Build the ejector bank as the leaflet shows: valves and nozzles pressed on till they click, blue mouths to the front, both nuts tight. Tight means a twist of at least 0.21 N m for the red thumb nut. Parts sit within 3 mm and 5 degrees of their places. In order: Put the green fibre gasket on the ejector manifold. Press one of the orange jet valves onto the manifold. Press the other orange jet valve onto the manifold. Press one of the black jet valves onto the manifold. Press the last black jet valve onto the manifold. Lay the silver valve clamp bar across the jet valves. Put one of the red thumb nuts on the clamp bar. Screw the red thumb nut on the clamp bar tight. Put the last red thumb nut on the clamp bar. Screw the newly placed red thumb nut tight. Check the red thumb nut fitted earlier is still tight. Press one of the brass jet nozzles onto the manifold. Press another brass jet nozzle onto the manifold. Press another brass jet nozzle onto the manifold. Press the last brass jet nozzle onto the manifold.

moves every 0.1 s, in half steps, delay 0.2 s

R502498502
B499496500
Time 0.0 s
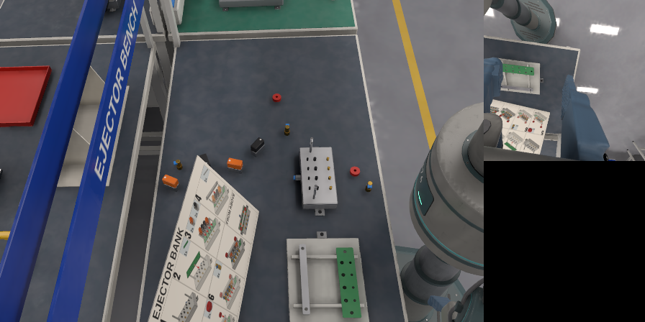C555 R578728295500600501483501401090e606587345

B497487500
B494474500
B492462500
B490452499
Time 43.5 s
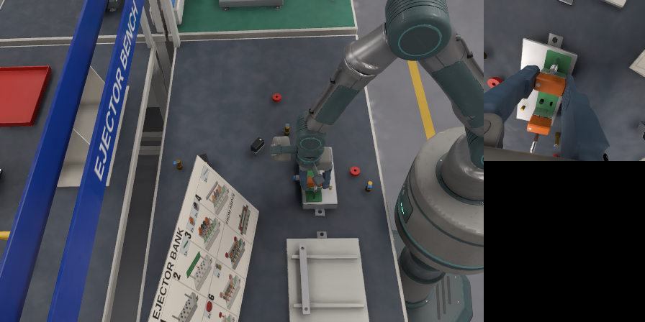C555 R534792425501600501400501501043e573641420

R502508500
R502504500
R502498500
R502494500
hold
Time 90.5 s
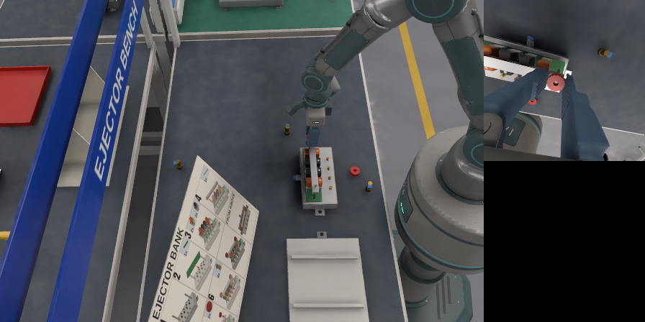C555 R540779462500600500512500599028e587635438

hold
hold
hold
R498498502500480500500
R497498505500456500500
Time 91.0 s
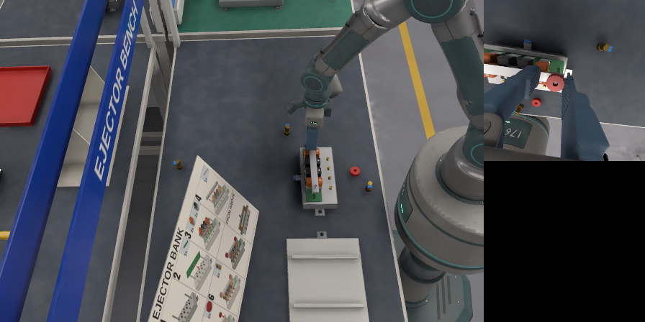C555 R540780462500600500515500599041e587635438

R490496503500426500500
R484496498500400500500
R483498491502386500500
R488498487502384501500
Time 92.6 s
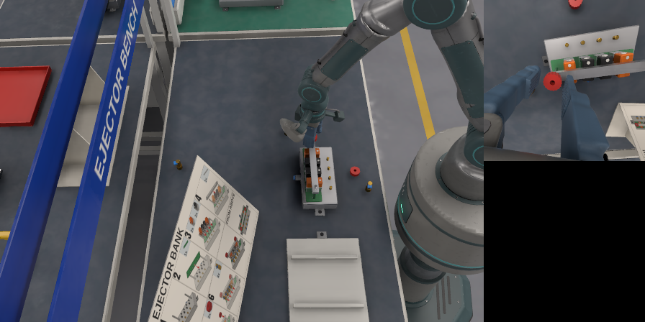C555 R539780454500600501478501402041e586634434

R520498506500384498500
R518498510501384498500
R514498511501384498500
R512498514500384500500
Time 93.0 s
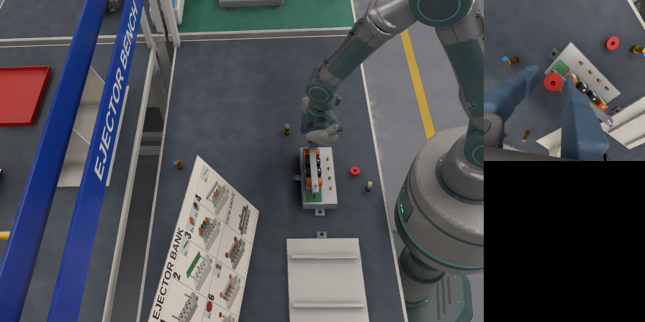C555 R542780455500600501561501421041e588634435

R507498517500384500500
R502498516502390499500
R498498510502416498500
R498498506500448498476
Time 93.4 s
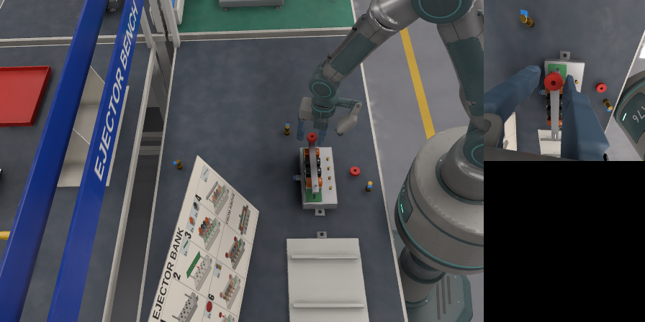C555 R544780458499600500600501496041e589634437

R498498502500476500500
hold
hold
R502496499
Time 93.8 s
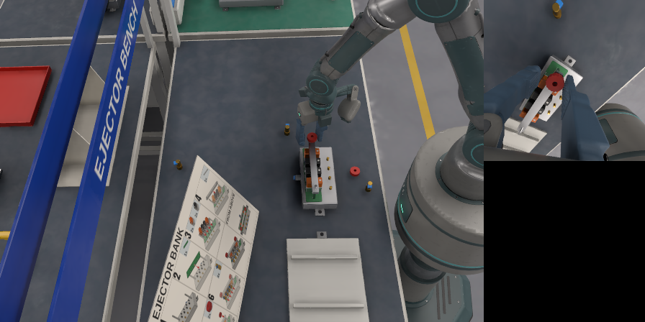C555 R543780459500600500595500530029e588634437

hold
hold
hold
R502496492499548502500
R502496486499594502500
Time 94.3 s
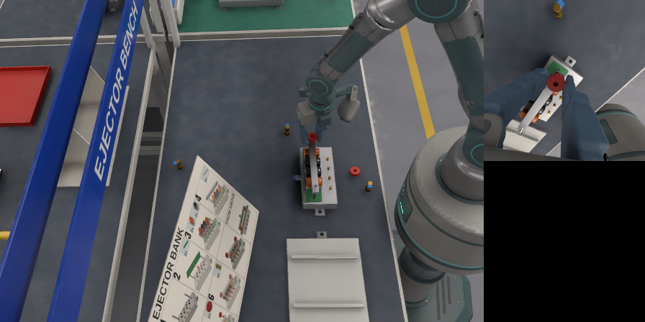C555 R543780459501600500595499530028e588634437

R498496486500608502500
R497496486500608502500
R494496487499610502500
R492496488499612503500
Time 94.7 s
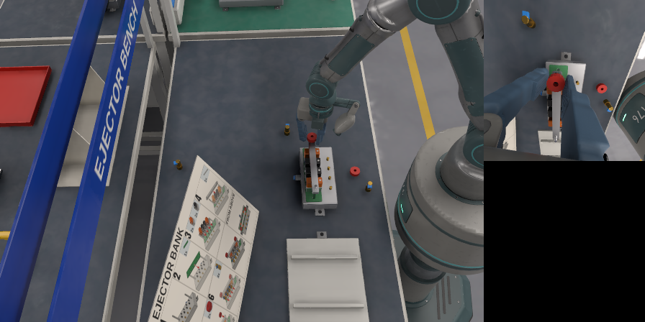C555 R543780457501600501590500456028e587634436

R490496490500610503500
R489496491500610503500
R488496496501610503500
R488496497501610502500
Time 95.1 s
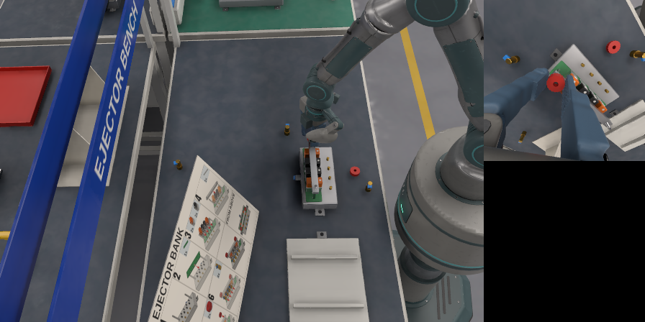C555 R541780455501600500527500404028e586635435

R488496501500610502500
R488496504500610502500
R491496505503610501500
R493496507501610502500
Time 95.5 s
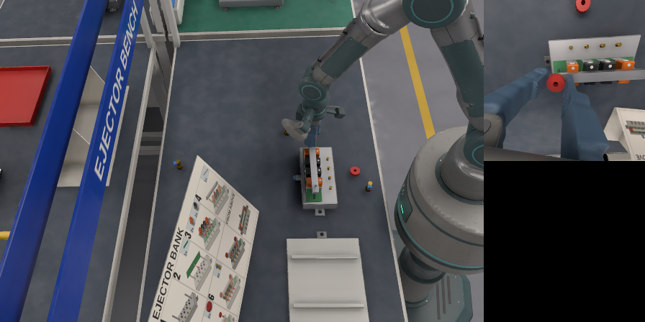C555 R538780455501600500446500416028e585635435

R494496508501610501500
R498496511502610501500
R500496511502610501500
R502496510502610500500
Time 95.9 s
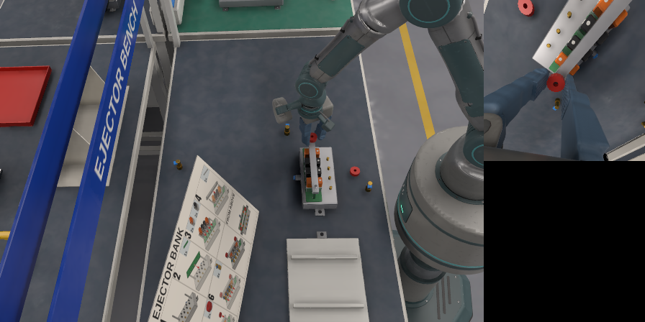C555 R536780458500600500401500484028e584636437

R507496510502610500500
R509496510502610499500
R511496508500610500500
R512496506500610500500
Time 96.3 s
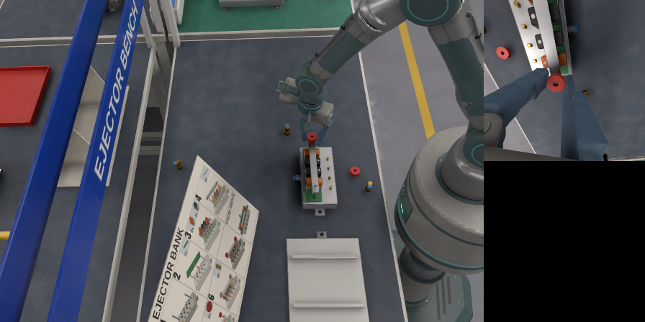C555 R537780461500600500422500562028e585636438

R513496503501610498500
R513496500501604498500
R511496499500580500500
R508496499500550500514
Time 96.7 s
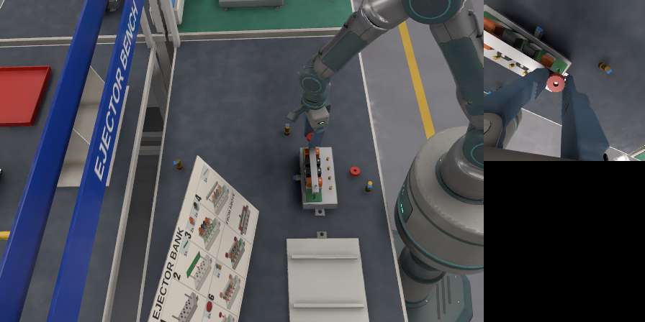C555 R539780462500600500492500600028e586636438

R504496498500524500500
hold
hold
hold
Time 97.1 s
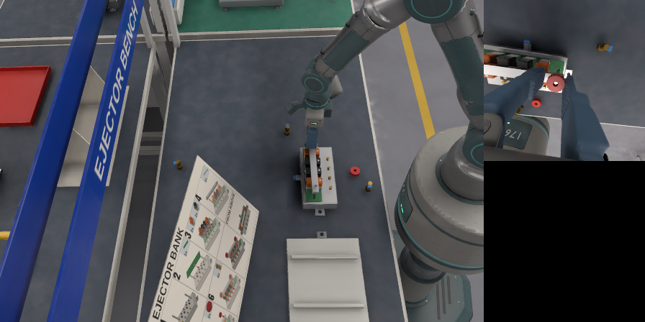C555 R540780462500600501516500599042e586635438

hold
R500498502500480500500
R497498505500456500500
R490498503500424500500
R486496496500398500500
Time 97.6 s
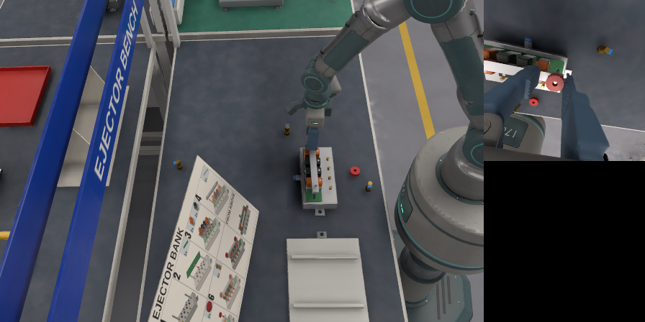C555 R540780463500600500499500600042e586636439

R483496491502386500500
R485498488502384501500
R491498484500384500500
R493498481500384500500
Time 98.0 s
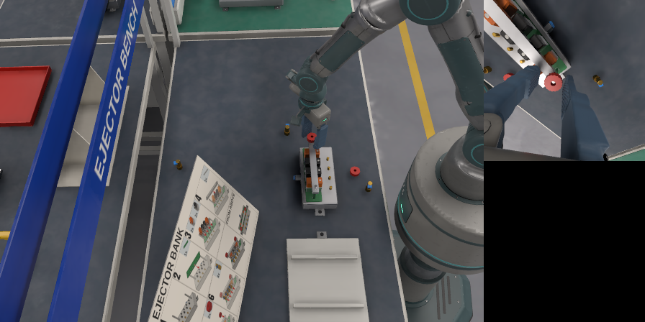C555 R536780461500600501426500568042e584637438

R497498479500384500500
R500498479500386500500
R504498482500386500500
R510498483500384500500
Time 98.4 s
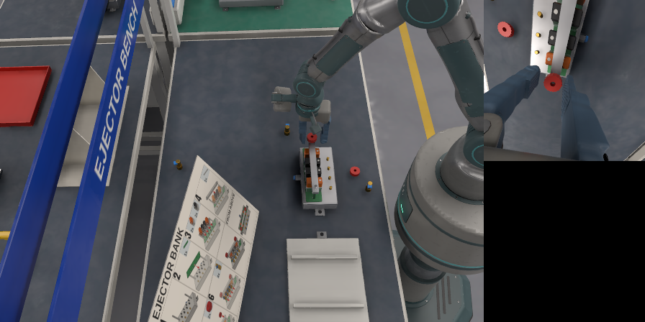C555 R535780458500600501401500486042e584636436

R514496484500384500500
R514496485500384500500
R517498489500384500500
R520500494499386498500
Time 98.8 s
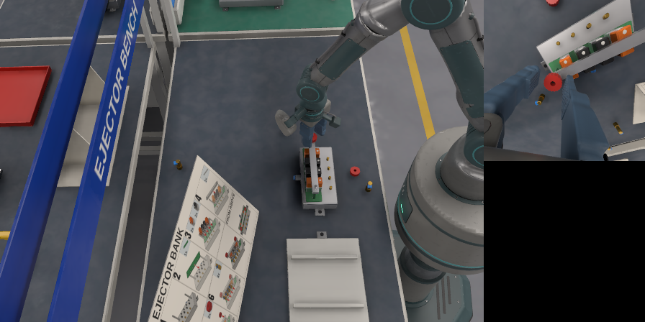C555 R537780454500600501448501415042e585635434

R521498499499386498500
R520498502500384500500
R520496506500384500500
R518496510500384500500
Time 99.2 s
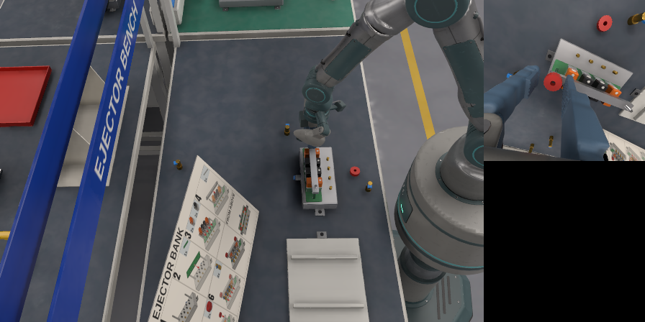C555 R541780454500600501532501405042e587634434

R514498511501384498500
R512500514501384499500
R506498516500384500500
R502498516500390500500
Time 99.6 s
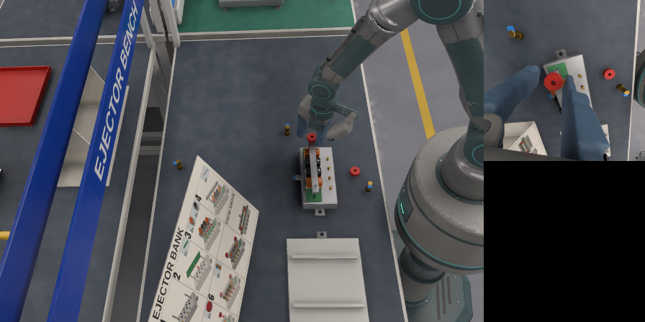C555 R544780457500600501593500464042e588634436

R500498512502418498500
R498498506502448498476
R496496499500476500500
hold
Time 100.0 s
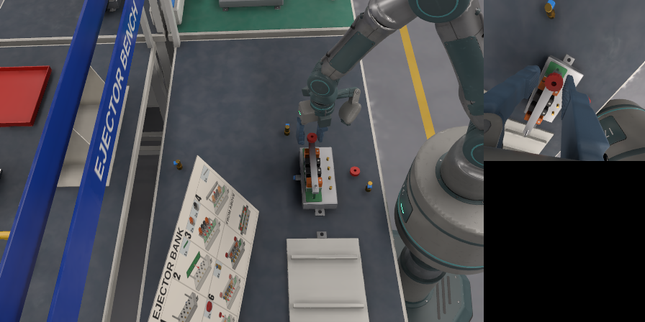C555 R544780459500600500596499527042e588634437

hold
hold
hold
hold
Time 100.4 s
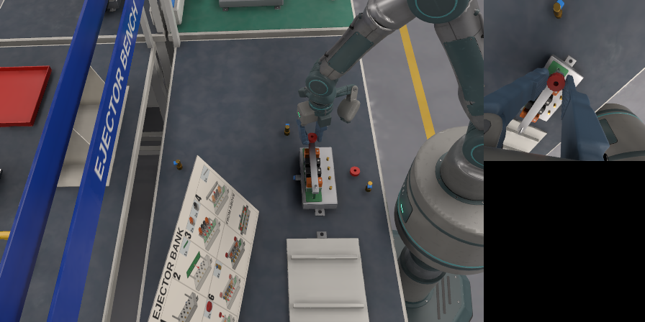C555 R543780459501600500596499529028e588634437

hold
R502498494499546502500
R501498488499592502500
R500498486500610502500
R497498486500610502500
R494498487501610502500
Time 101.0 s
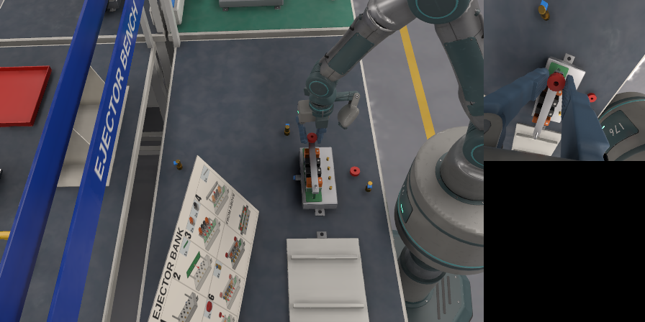C555 R543780458501600500599499485028e588634436

R492498488499610503500
R491498492500610503500
R491498492500610503500
R489498495501610503500
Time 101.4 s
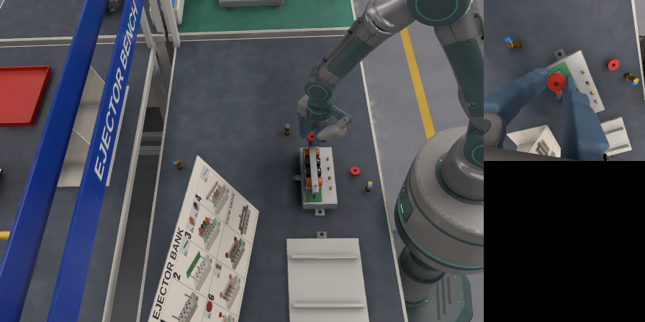C555 R542780455501600501555500416028e587634435

R488498497499610502500
R490498499500610502500
R490498504500610502500
R491498505501610502500
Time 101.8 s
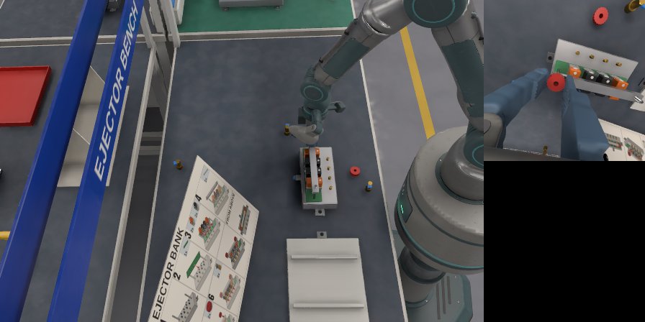C555 R539780455501600500475500403028e585635435

R493498507501610502500
R496498507501610501500
R499498509502610501500
R501498509502610501500
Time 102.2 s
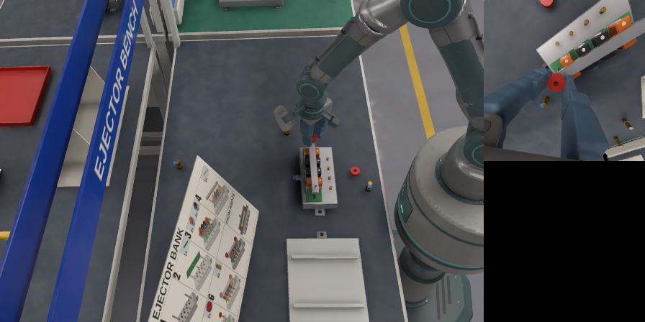C555 R537780457500600500411500454028e584636436

R502498511502610500500
R507498510502610500500
R508498508502610499500
R510498506500610500500
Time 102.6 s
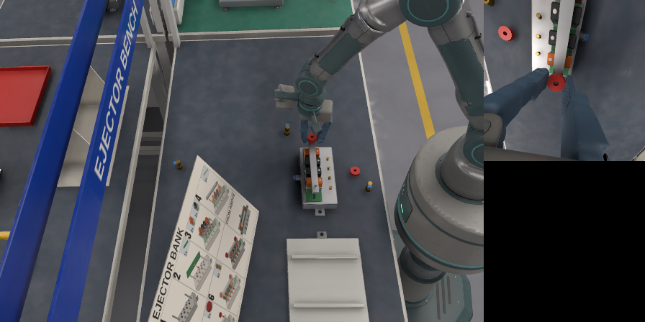C555 R536780460500600500406500535028e585636438

R512498506500612500500
R513498503500612500500
R513498500500604500500
R511498499500578500500
